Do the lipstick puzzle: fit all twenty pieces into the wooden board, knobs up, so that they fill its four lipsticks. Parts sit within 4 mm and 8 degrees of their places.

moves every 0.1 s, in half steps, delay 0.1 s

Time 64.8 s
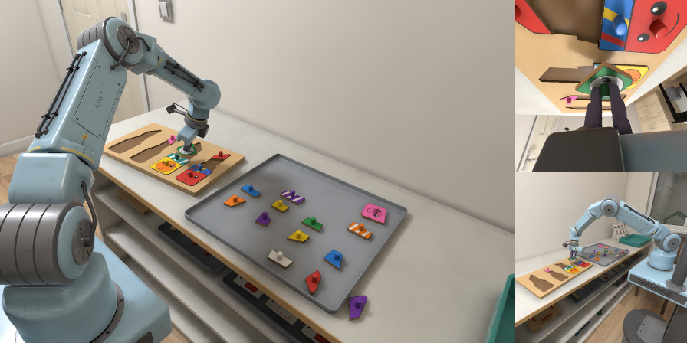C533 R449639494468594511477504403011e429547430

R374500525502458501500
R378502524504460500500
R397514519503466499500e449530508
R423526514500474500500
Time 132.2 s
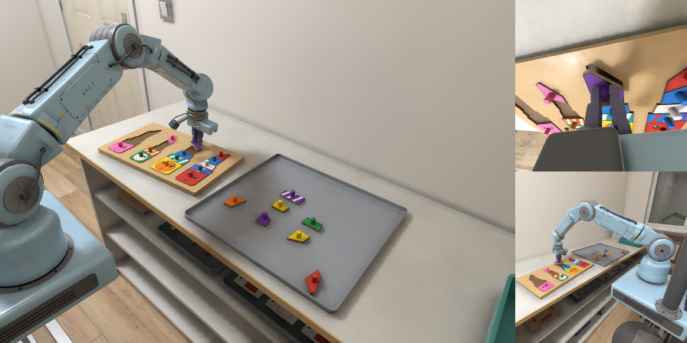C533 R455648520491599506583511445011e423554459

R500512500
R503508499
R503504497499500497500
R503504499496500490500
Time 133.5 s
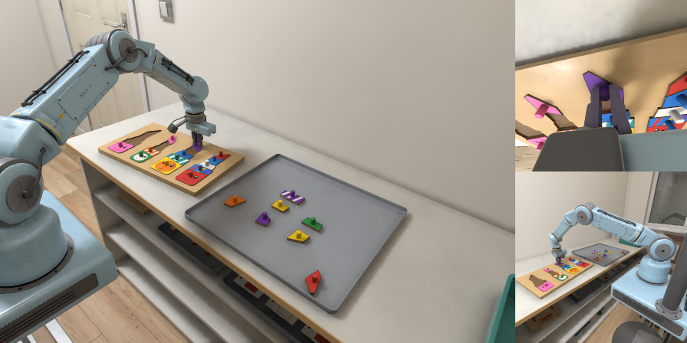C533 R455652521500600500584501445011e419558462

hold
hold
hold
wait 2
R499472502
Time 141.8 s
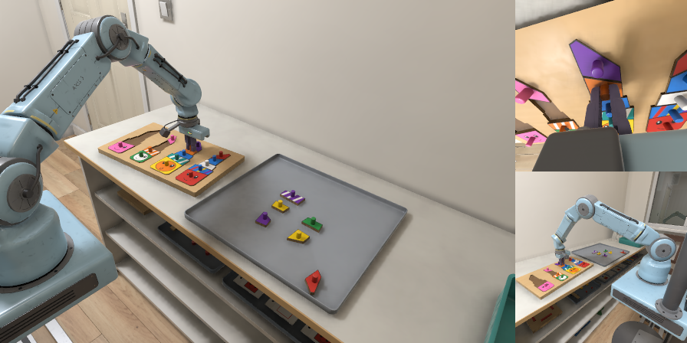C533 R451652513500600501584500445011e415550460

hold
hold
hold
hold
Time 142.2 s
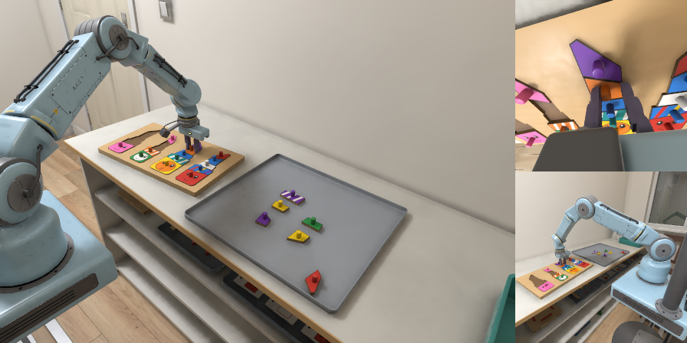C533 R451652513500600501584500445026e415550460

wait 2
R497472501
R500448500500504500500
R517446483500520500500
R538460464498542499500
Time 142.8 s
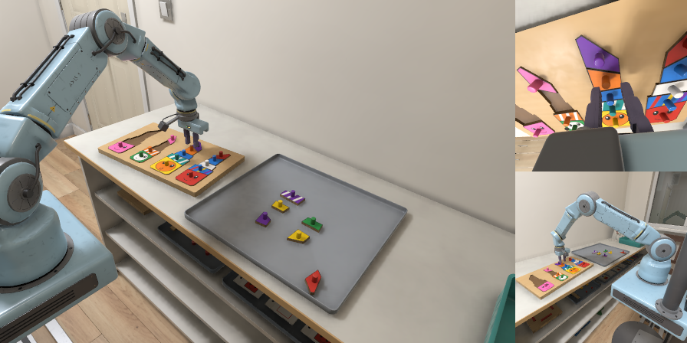C533 R451645513500600501582501443026e414547458

R561476445500564500500
R572490434500576500500e515486489
R578498428500582500500e518494492
R577500427500584500500
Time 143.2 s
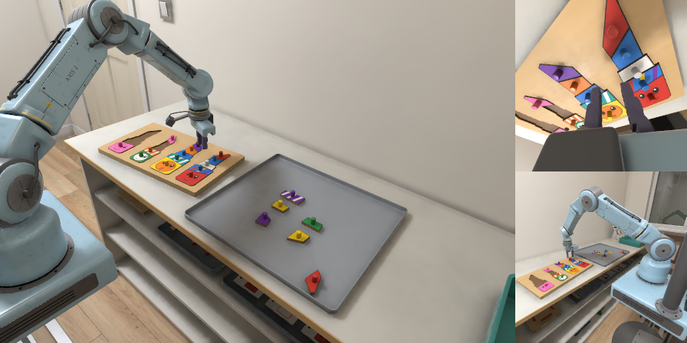C533 R464641500500600500545500410026e416541455

R579500426500584500500
R579500426498582499500
R577500425498582499500
R577500427500582500500
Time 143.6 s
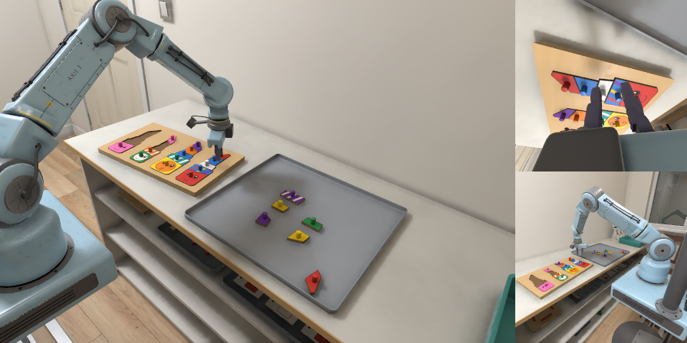C533 R481641484500600500482500402026e422541453

R578500428500582500500
R579500426500584500500
R577500427500582500500e540528497
R579500426500582500500
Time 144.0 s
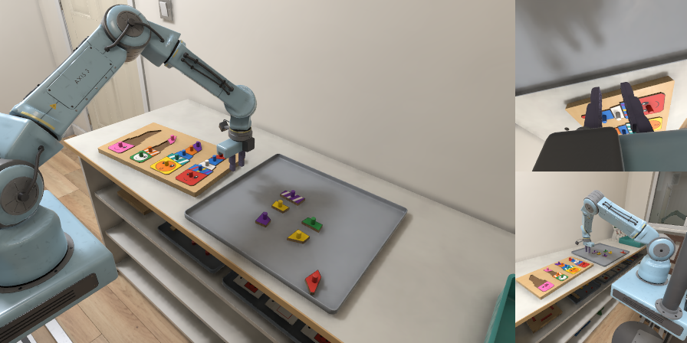C533 R498640468500600500427500431026e431545452

R578500428500582500500
R579500426501584498500
R576502429501584498500
R570506433500582500500
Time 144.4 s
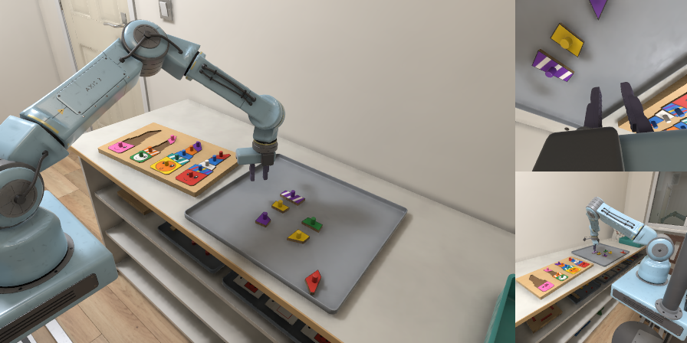C533 R515641452500600500401500487026e441552450

R560514442500582500500
R545524458500580500500
R528528474498570499500
R513528488499552497500e506544511
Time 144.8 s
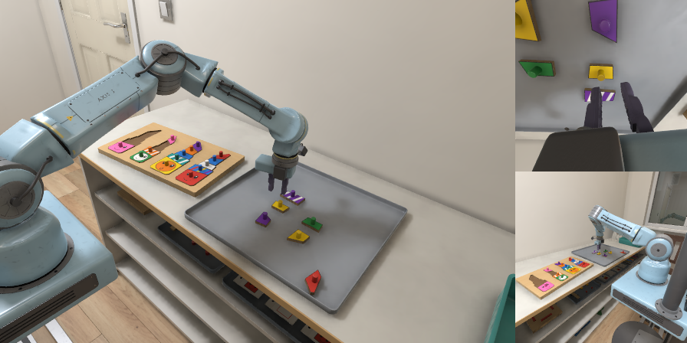C533 R527644440499600500412499547026e451561448

R503518497501528498500e500530511
Re499508504
R500498500500502500500
R498498499500500500500
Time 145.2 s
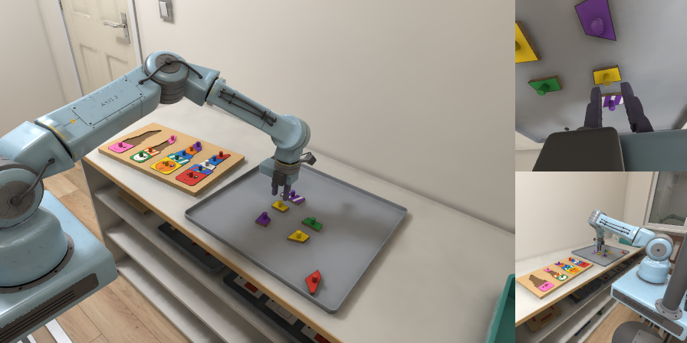C533 R528647440500600500422500562026e452568449

R500502500
R500512500
R501522498
R501526498
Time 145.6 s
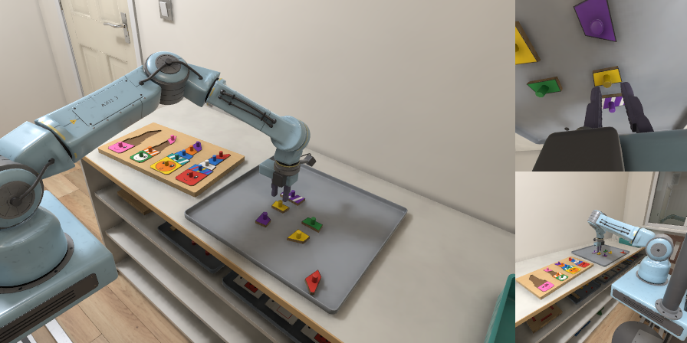C533 R528649440500600500422500562026e452568449

R500526500500500500495
R497522503
R497514503
R497506503
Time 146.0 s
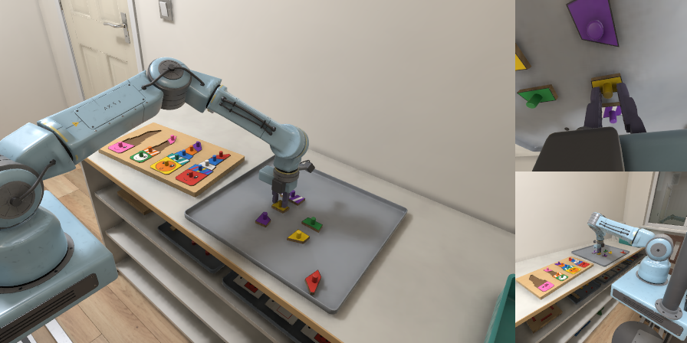C533 R528654440500600500422500562021e453571449

hold
hold
R500500500500500500479
hold
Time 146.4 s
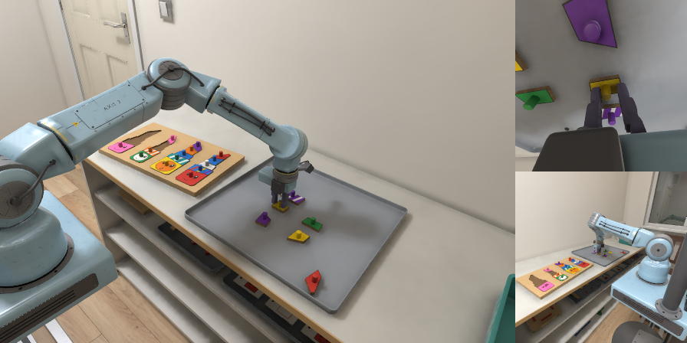C533 R527654440500600500422500562021e453572450

hold
hold
hold
hold
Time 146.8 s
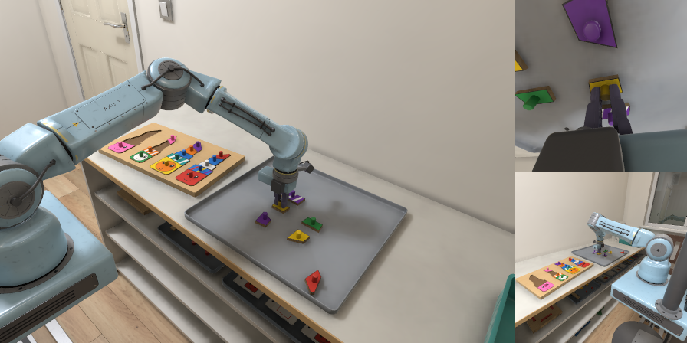C533 R527654440500600500422500562011e453572450

hold
hold
R500476500
R497452501500496500500
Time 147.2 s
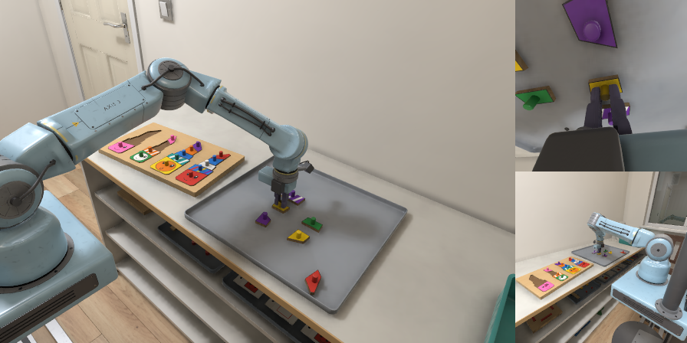C533 R527654440500600500422500562011e453572450

R483440510500480500500
R464442524499458502500
R439454545501436503500
R416472559501424503500
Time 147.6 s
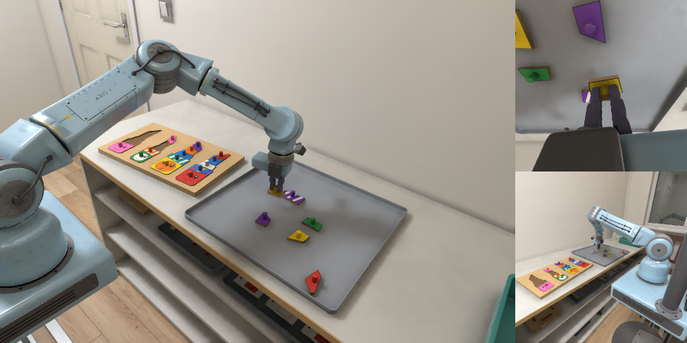C533 R522642444500600500410500544011e448561450

R403488569501418503500e426446518
R401498570503416503500e429456515
R403500571503416503500
R401500570504418501500
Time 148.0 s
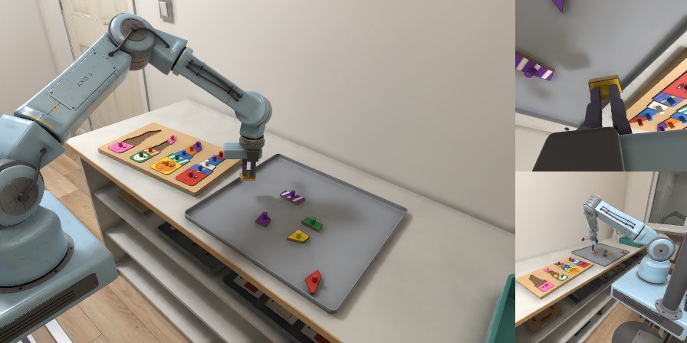C533 R501640459498600502402498482011e433549453

R401500570504418501500
R401500570504416501500
R403500569504418500500
R401500570504418500500
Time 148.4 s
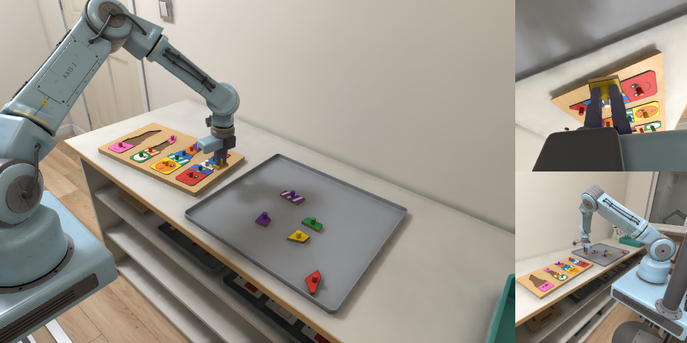C533 R480639474496600502431499427011e421541453

R401500570504418500500
R400500572506416500500
R403500571506418500500e461490501
R403500571506418500500e462496504
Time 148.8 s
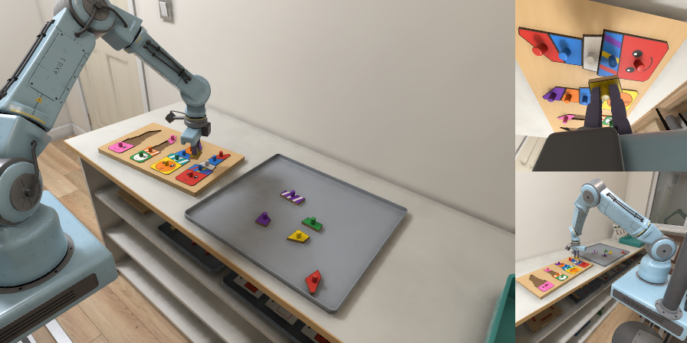C533 R458639489495600504487503401011e411535452

R401500570506416500500
R401500570507416499500
R403500569509418499500
R407504566509420499500
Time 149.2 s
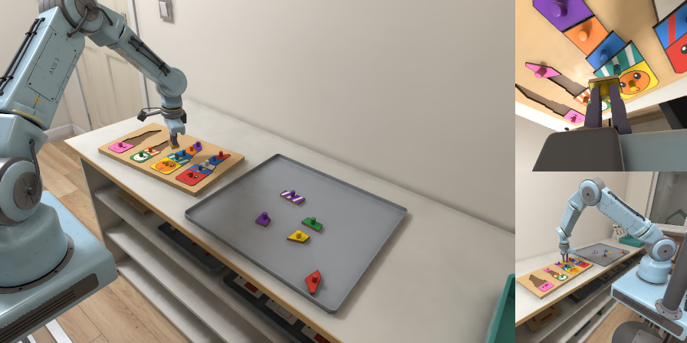C533 R436639505493600505549508413011e404535453

R423514553507432499500
R441524541505448498500
R470532522504472500500
R491534507
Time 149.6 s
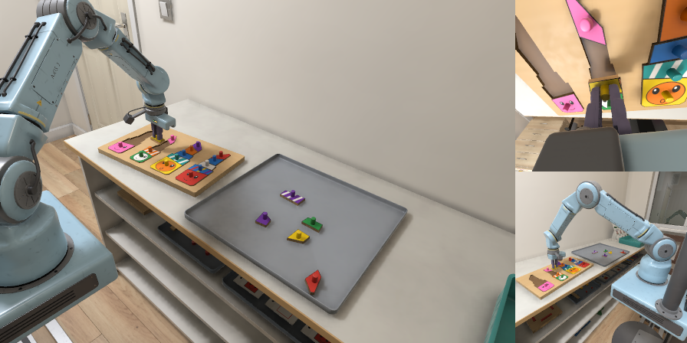C533 R421643516492599506583510445011e400539456

R500522500
hold
hold
hold
R503502499498500499500
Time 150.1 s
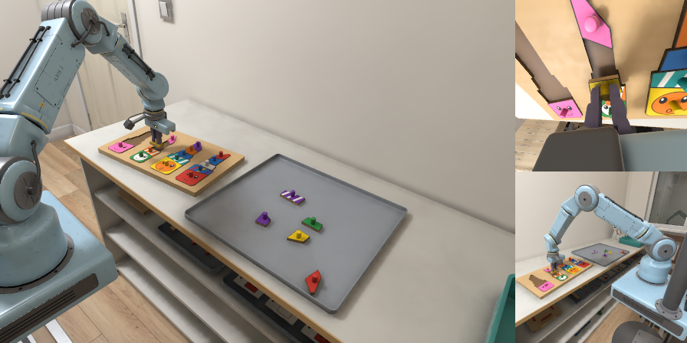C533 R421647516491599507583511446011e401542458

R503506499
R500510500
R499510502
R500508500
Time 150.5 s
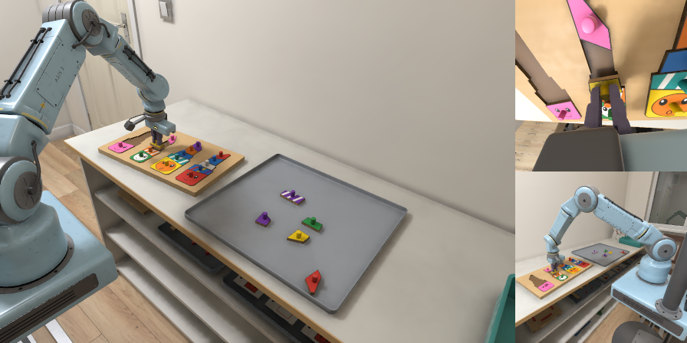C533 R421648516492599506583510446011e401543458

hold
R499502497
R498504499
R500506500
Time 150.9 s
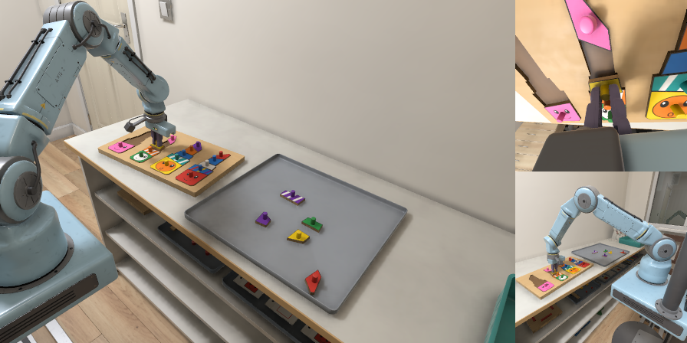C533 R421649516492599506583510446011e401543458

R503504499
R503504497499500497500
R501506498495500491500
R500510500492500488500
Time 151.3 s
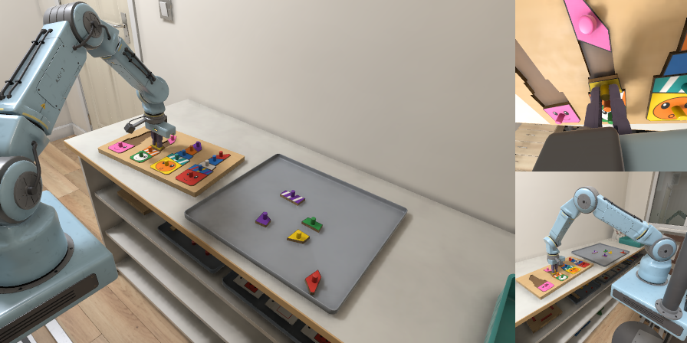C533 R421650516493600505584509446011e401544459

R502512501490500487500
R502506501495500491500
hold
hold
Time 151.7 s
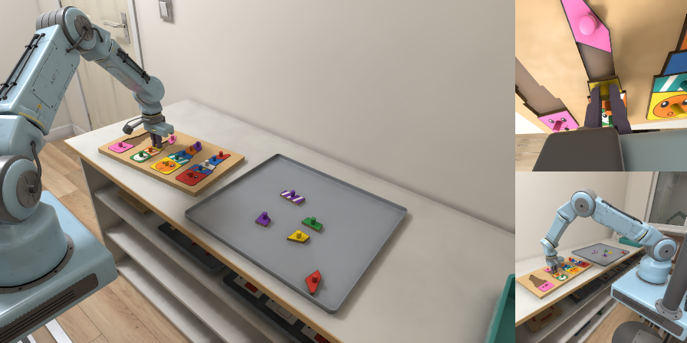C533 R420652516500600500584500446011e395547461

R500502500500500500515
R499502502
hold
hold
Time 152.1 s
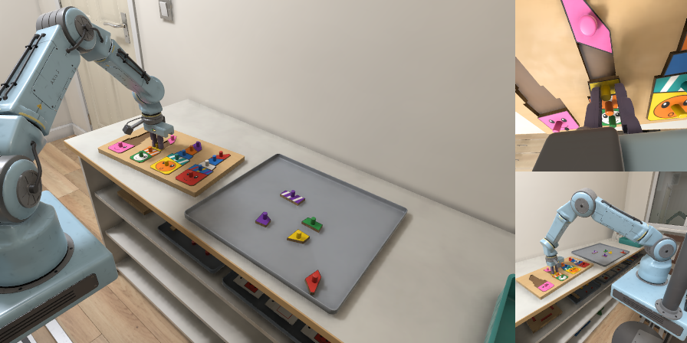C533 R420652516500600501584500445025e395547461

hold
hold
hold
R497472501
R498446499
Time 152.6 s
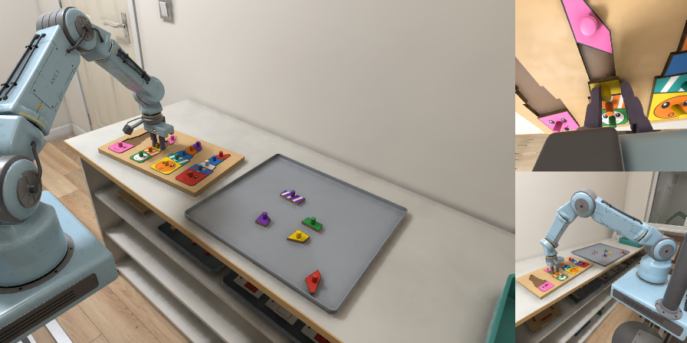C533 R420652516500600500584500445026e395547461

R522444478e500458478
R548460455e519456475
R572476434
R585490422
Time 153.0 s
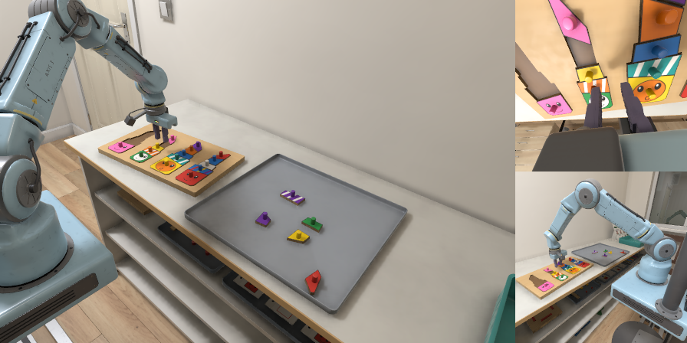C533 R427641510500600501584500446026e396538456

R590498415500498500500
R591500414
R590500415
R591500414
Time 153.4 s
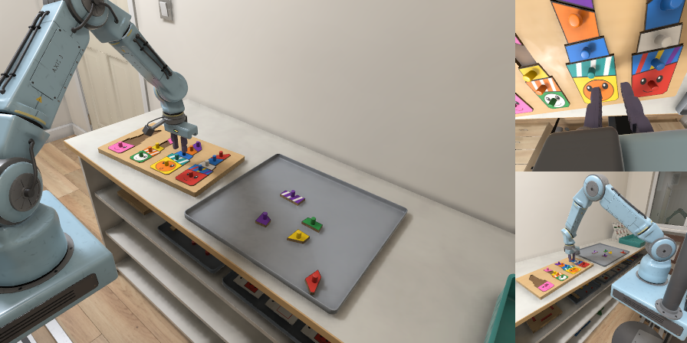C533 R447640491500600501584500446026e409531449

R588500415
R590498415498498499500
R590500415
R590500415e565494461
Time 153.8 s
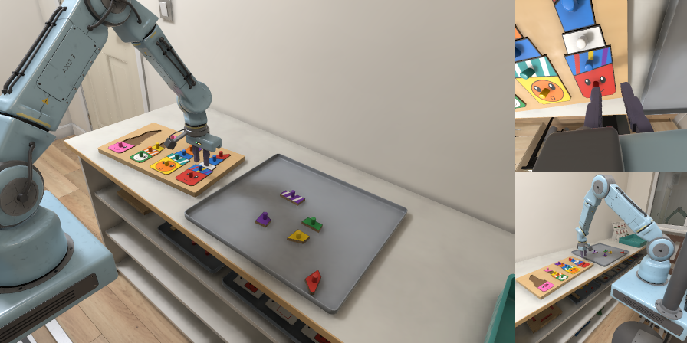C533 R466640472500600500585500447026e425526441

R590500415e565498461
R590500415500500500500e567500458
R590500415e566504453
R590500415e565506451
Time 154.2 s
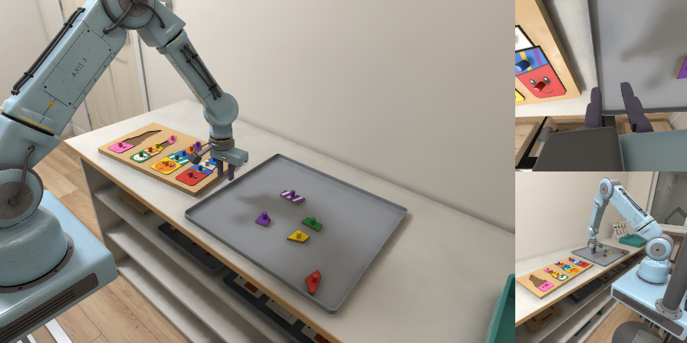C533 R486640454500600500585500447026e439525432

R590500415500498500500e563510450
R587502417e562514452
R577510427
R562520443
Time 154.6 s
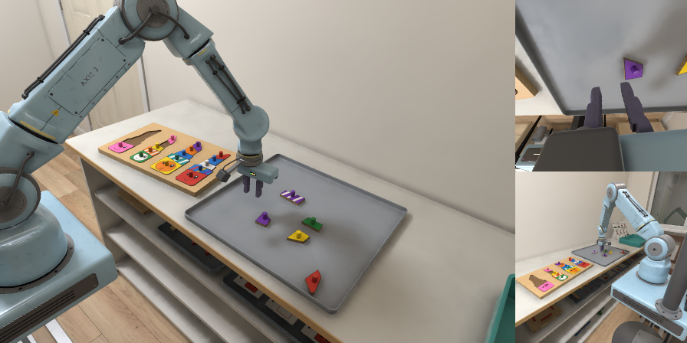C533 R505641435500600500585500448026e453527421

R538530464
R520530482500500500500
R507520494
hold
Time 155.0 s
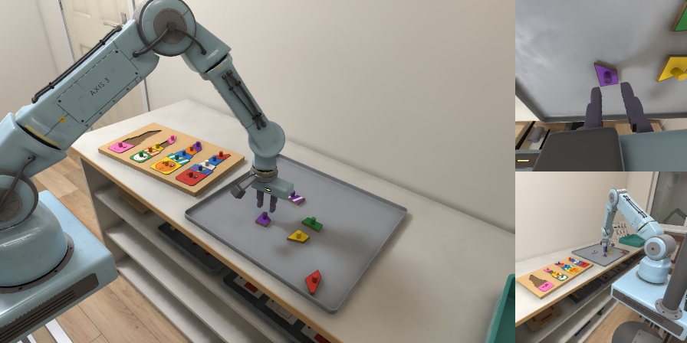C533 R513647428500600500585500448026e462533416

hold
hold
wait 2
R499512502
R501526503
